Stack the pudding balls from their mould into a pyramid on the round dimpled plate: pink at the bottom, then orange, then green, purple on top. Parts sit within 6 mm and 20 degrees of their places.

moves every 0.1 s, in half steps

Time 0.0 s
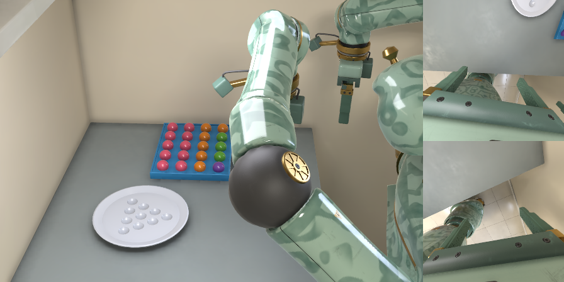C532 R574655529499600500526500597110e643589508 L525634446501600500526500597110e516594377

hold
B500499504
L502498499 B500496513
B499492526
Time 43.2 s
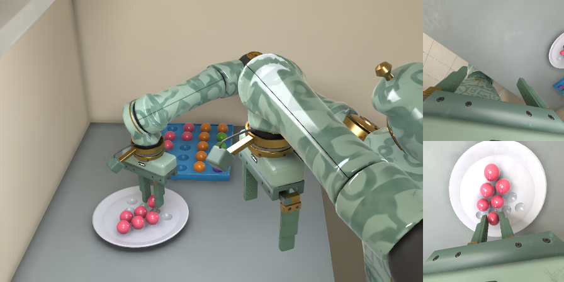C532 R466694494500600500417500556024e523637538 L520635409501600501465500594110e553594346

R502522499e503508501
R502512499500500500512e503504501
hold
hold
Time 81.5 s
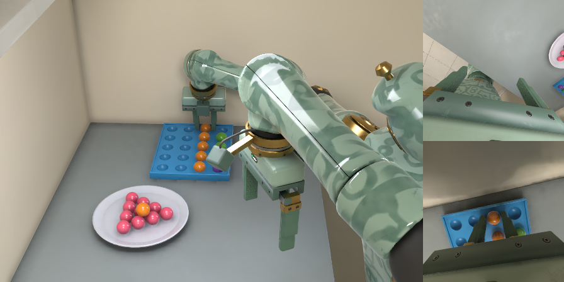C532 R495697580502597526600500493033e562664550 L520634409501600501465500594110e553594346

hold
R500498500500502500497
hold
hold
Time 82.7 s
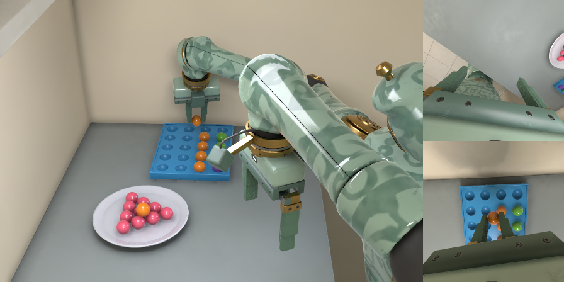C532 R488683565496596526599500514024e558656551 L520634409501600501465500594110e553594346

R453488396499470498500
R454488398497470499500
R454488398498468501500
R453488396498468501500
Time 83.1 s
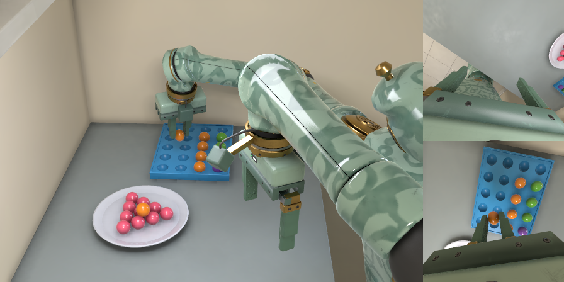C532 R478680543490596525593500537024e548651550 L520634409501600501465500594110e553594346

R453488396500468500500
R453490396499468498500
R453492396497468499500
R453496396498468501500
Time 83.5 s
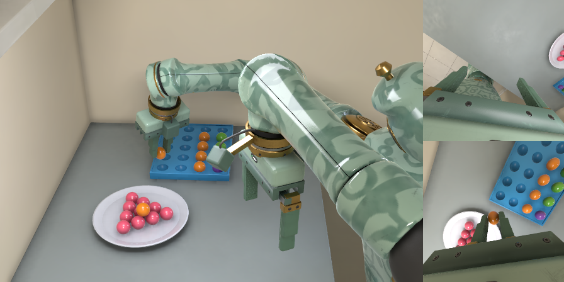C532 R469679523486597522583499555024e535644545 L520634409501600501465500594110e553594346

R454500398498470501500
R455506400498468501500
R457512406498468501500
R466510426498472501500
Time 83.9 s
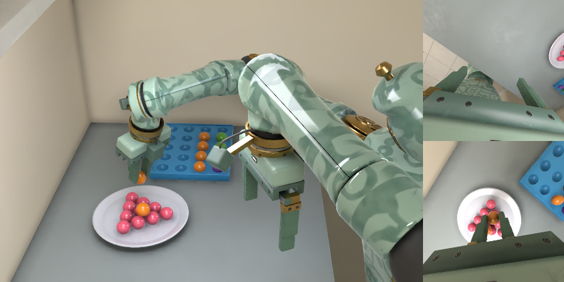C532 R458680498481597517566500576024e521637537 L520634409501600501465500594110e553594346

R478508450500476500500
R489504476500484500500
hold
hold
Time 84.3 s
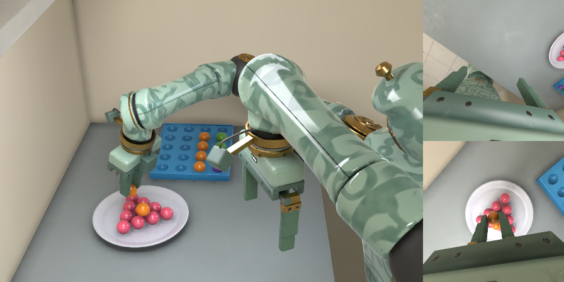C532 R455681491479597515556499583024e517635533 L520634409501600501465500594110e553594346

hold
R498516501499502503500
R497534499
R498538501
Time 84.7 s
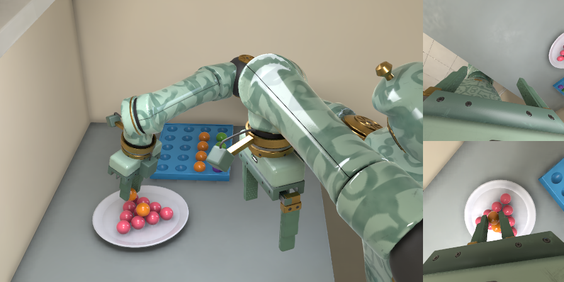C532 R454685491478596515557500582024e518636534 L520634409501600501465500594110e553594346

R500532500
R503522501e501496502
R503512501500500500512e504492502
hold
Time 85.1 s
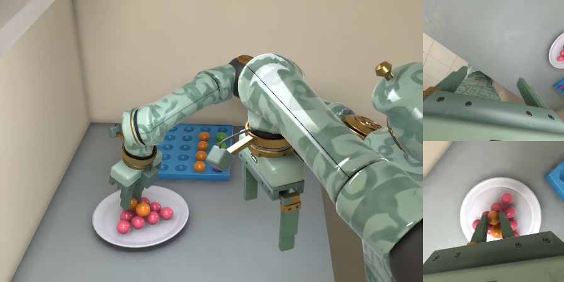C532 R454690492478596515557500582025e518636534 L520634409501600501465500594110e553594346

hold
R500500500
hold
hold
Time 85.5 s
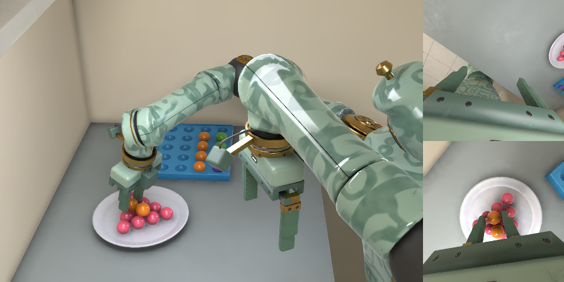C532 R454691491478597515557500582036e518636534 L520635409501600501465500594110e553594346

hold
R500480500
R502462503
R515446519498492497500
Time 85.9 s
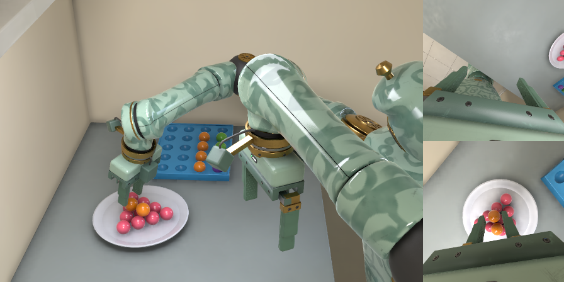C532 R455685492479597515556500583036e518635534 L520634409501600501465500594110e553594346

R530440537495484493500
R546460560494480492500
R556488578495478489500
R560508585495480489500
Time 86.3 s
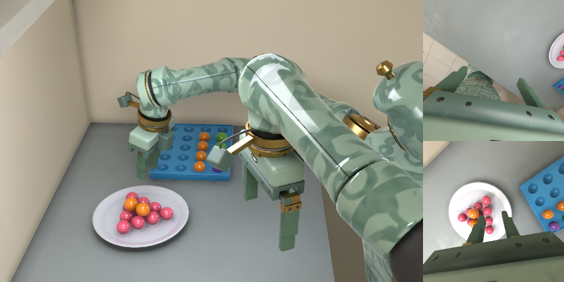C532 R464679506483598507543501590036e529639542 L520634409501600501465500594110e553594346

R563518585496480491500
R563524585498480489500
R563526585499480488500
R560526585499478488500
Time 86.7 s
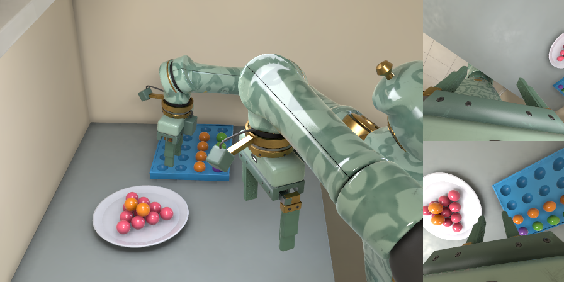C532 R478684524489599503528500596036e545652549 L520634409501600501465500594110e553594346

R562524586498478489500
R560524585499480488500
R557522580499482488500e552518505
R546516560499482488500e538498506
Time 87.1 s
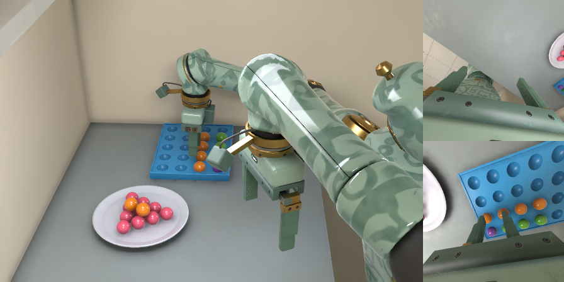C532 R490689542497600500513501599036e557660550 L520635409501600501465500594110e553594346

R532508539500486490500e522492504
R515502519501492494500e511494502
R506502508e506498501
R501500502e503500501
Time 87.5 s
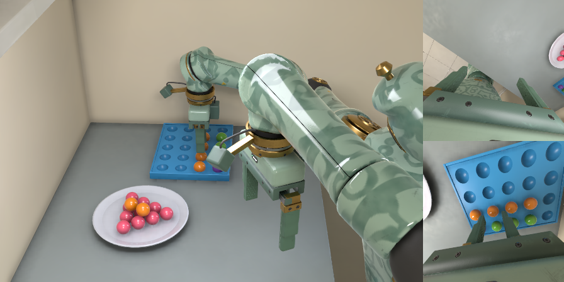C532 R493690546500600500508500600036e561659551 L520635409501600501465500594110e553594346

Re500500500
hold
hold
R500516500
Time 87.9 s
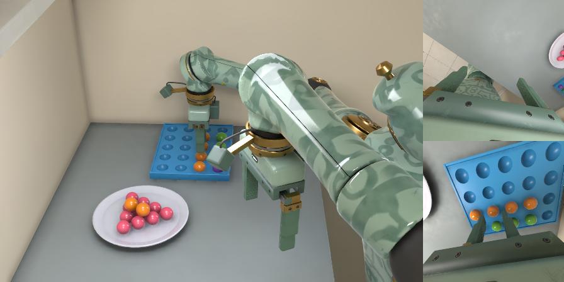C532 R492690546500600500508500600036e561659551 L520634409501600501465500594110e553594346

R497530499
R499532498
R500526500500500500497
R502518499500500500496
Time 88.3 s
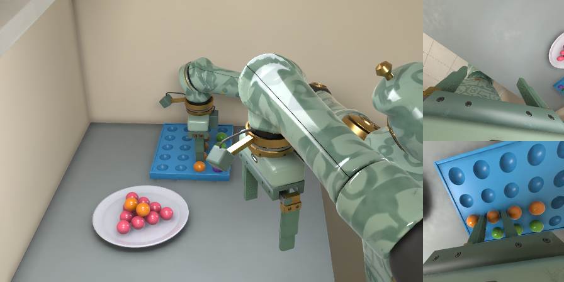C532 R492697546500600500508500600032e561662550 L520634409501600501465500594110e553594346

R502512499
R503504501501500502497
R501500502
R500500500500500500497
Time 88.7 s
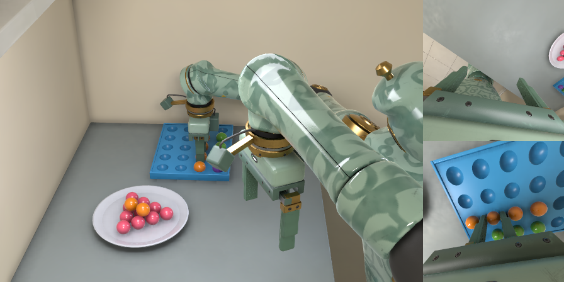C532 R492698546500600500508500600029e562663550 L520634409501600501465500594110e553594346

hold
hold
R500498500500500500497
R502496499
R502482499
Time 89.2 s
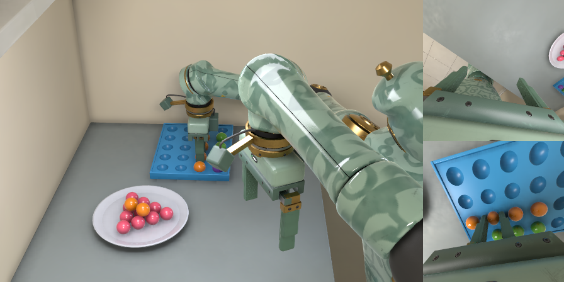C532 R492698545500600500508500600025e561663550 L520634409501600501465500594110e553594346

R501466497500498500500
R493446486500486500500
R481436469500472500500
R465446446500464500500
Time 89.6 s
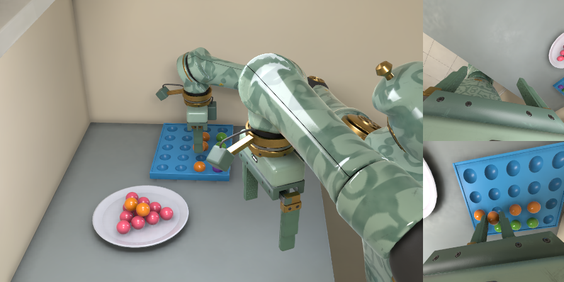C532 R490687542500600500498500600025e558657551 L520634409501600501465500594110e553594346

R454464425500464500500
R450478416500464500500
R450482416500464500500
R448482417500464500500
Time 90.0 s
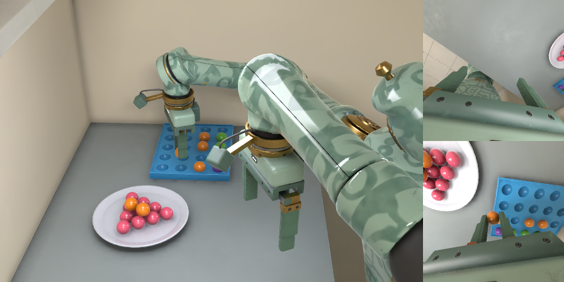C532 R479682525500600500470500595025e544649549 L520634409501600501465500594110e553594346

R448484417500464500500
R447488415498464501500
R447492415498464501500
R446496414498464501500
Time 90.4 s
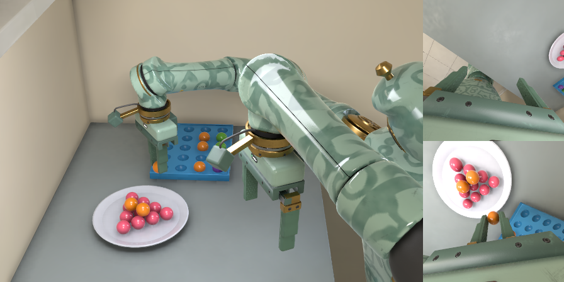C532 R468679506500600500445500584025e529640542 L520634409501600501465500594110e553594346

R447502415498464501500
R449508419498464501500
R454512425499464503500e442486447
R463510443499470503500
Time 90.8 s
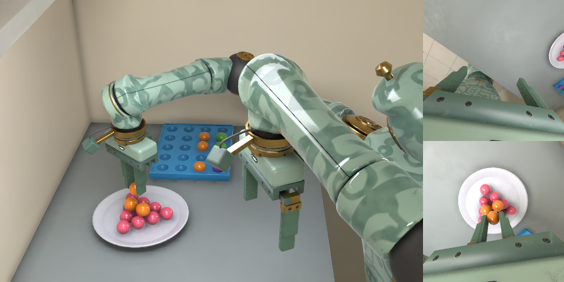C532 R457681488500600500425500566025e515633531 L520635409501600501465500594110e553594346

R475508464498476501500
R489502484
R498500497501496502500
R500498500
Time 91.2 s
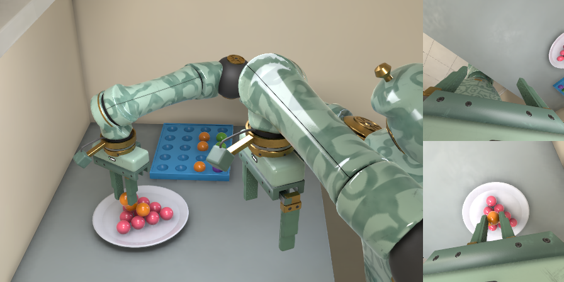C532 R454682483500600500418500557025e511633527 L520634409501600501465500594110e553594346

hold
R502502499498500501500
R502516499
R503532498
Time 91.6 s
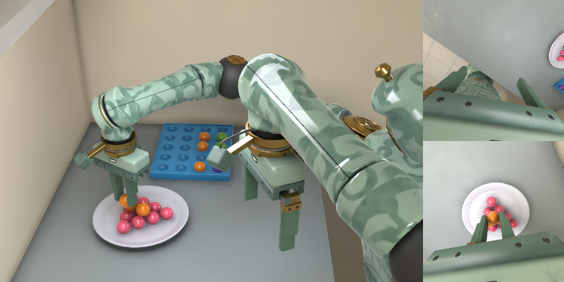C532 R454683483499600500418500557025e511633527 L520634409501600501465500594110e553594346

R503536498e501500502
R502532499
R500520500
R501514502500500500511
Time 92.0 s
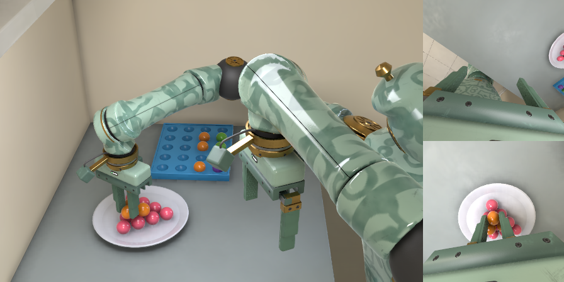C532 R454690483500600500418500557025e511634527 L520634409501600501465500594110e553594346

hold
hold
R502498499
hold
hold
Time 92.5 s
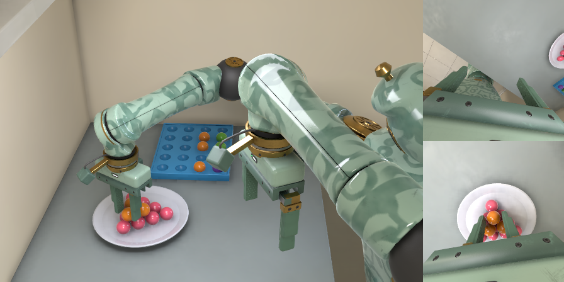C532 R454691483499600500418500557036e511634527 L520634409501600501465500594110e553594346

hold
R502482499
R504464502
R514446517500492500500
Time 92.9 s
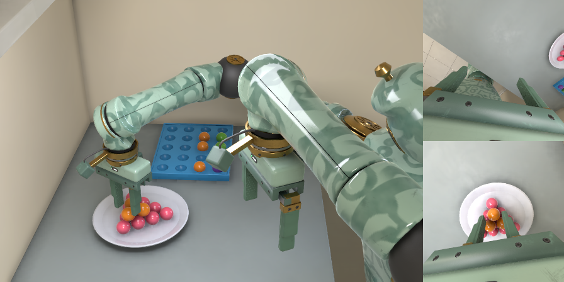C532 R454688483499600500418500557036e512633527 L520634409501600501465500594110e553594346

R527440535500484500500
R541458557500480500500
R555486574502478499500
R562506584502478499500
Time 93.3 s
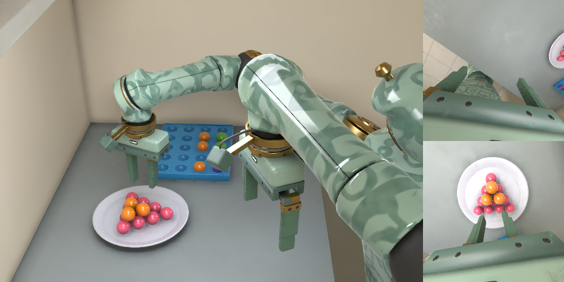C532 R464679497499600500410499543036e521634536 L520635409501600501465500594110e553594346

R563516581501480497500
R563522581501480497500
R561524582502480499500
R562526584502478499500e579554533
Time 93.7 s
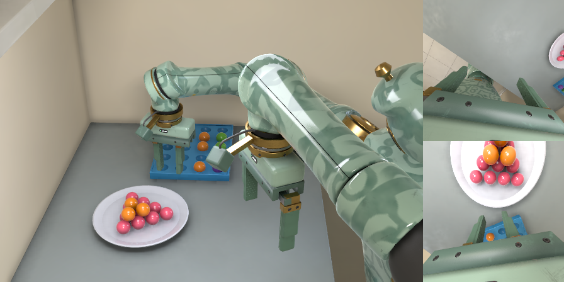C532 R477684514499600500404499528036e537646546 L520634409501600501465500594110e553594346

R561524582500478500500
R561522579502480499500
R555520574502480499500
R541516557502482499500
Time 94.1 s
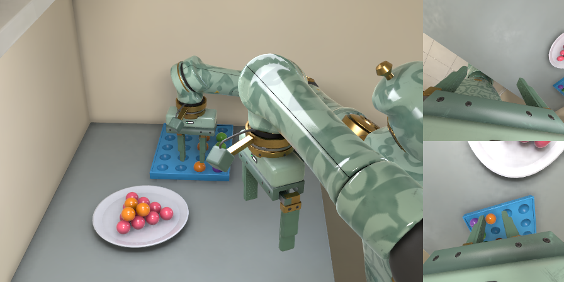C532 R489689530499600499401499513036e553657550 L520635409501600501465500594110e553594346

R529510538502486499500
R515504519e519498504
R506500505e507490503
Re500498500
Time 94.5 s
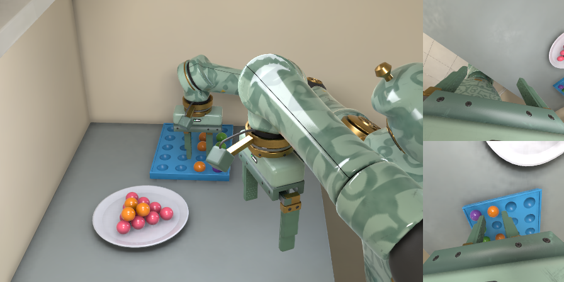C532 R491690534499600500400500509036e558659551 L520635409501600501465500594110e553594346

hold
hold
R502516499499498498500
R502532499
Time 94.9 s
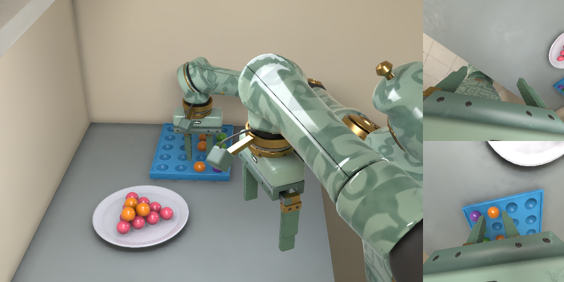C532 R491692534500600500400500508036e558659551 L520635409501600501465500594110e553594346

R503534501
R502528499501500502497
R502518499501500502496
R500510500
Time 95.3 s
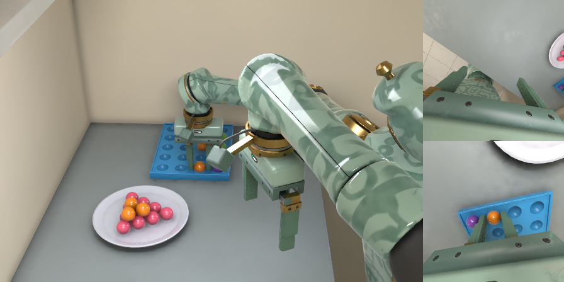C532 R492698534500600500400500508032e559663550 L520634409501600501465500594110e553594346

R500504500500500500497
hold
R502500499500500500497
hold
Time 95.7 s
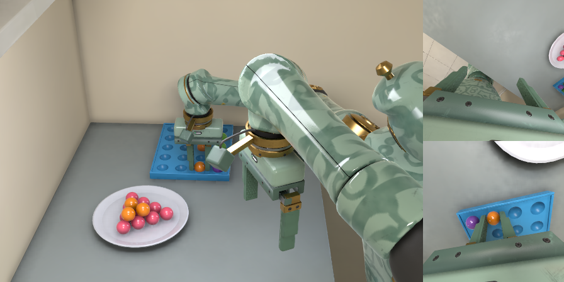C532 R492698534500600500400500508028e559663550 L520634409501600501465500594110e553594346

R500498500
hold
R500496500500500500497
R502484499500500500496
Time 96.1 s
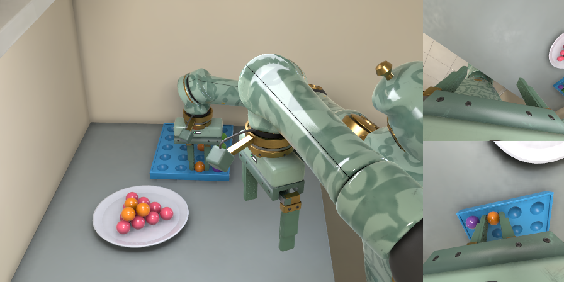C532 R491698534500600500400500508025e559663550 L520634409501600501465500594110e553594346

R502466499500502500500
R494442492500510500500
R486428480500520500500
R468438457500524500500
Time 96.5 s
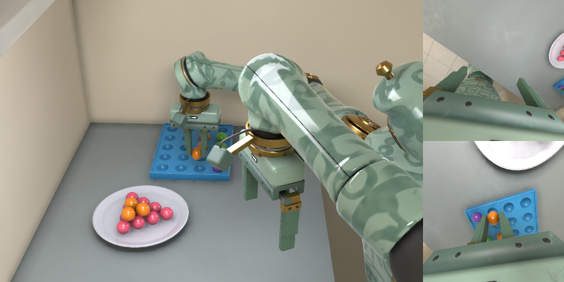C532 R489685531500600500402500518024e555656551 L520634409501600501465500594110e553594346

R451458436500524500500
R442474423500524500500
R440486420500524500500
R440492420498524501500
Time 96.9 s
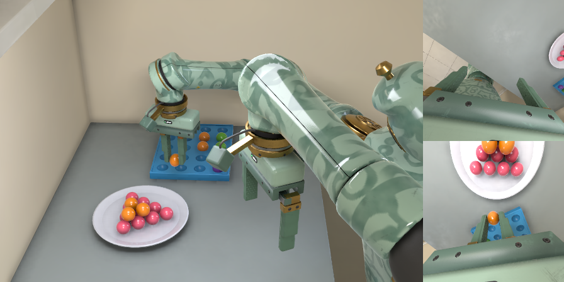C532 R476680514501600500407500536024e540646547 L520634409501600501465500594110e553594346

R440496420498524501500
R442504423499524503500
R449510429499524503500
R461510447498520501500
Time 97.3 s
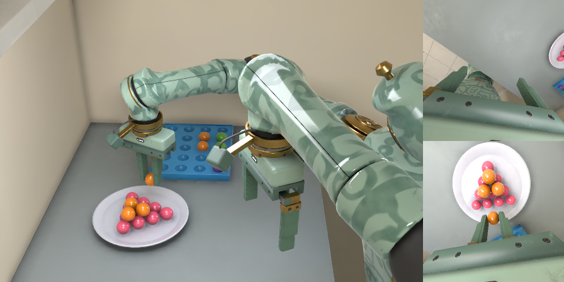C532 R465681498500600500414500552024e525638539 L520634409501600501465500594110e553594346

R475508466498516501500
R487502485498510501500
hold
R501498502501500502500
